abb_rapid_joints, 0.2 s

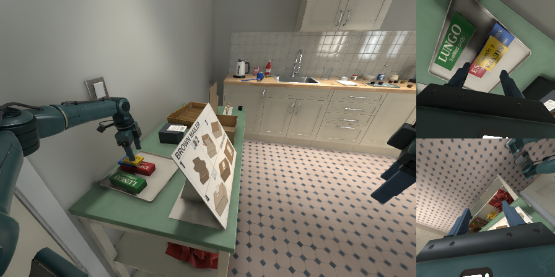R joints 136 44 -123 103 123 -77 -13, 451 -197 271, 7 13 -99, -87 49 0, 70. L joints 103 60 -118 57 107 -77 -73, 520 537 103, 6 -3 -100, 91 40 4, 68. Torso joints 406. Base. Camera 113 34 508, 79 33 -51, 38 -92 0
T_ROB_R: MoveAbsJ [135.7,44.3,-123.4,102.6,122.6,-77.1,-13.3], vmax, fine, tool0;
T_ROB_R: g_MoveTo 70.0;
T_ROB_L: MoveAbsJ [102.7,60.4,-117.8,56.6,106.8,-76.5,-73.5], vmax, fine, tool0;
T_ROB_L: g_MoveTo 67.6;
Set_torso [406.4];
Set_base [0.0,0.0,0.0];

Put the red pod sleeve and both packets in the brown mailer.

T_ROB_L: MoveAbsJ [102.0,58.3,-117.5,55.0,105.6,-79.1,-86.2], vmax, fine, tool0;
Set_base [-0.1,0.1,0.0];
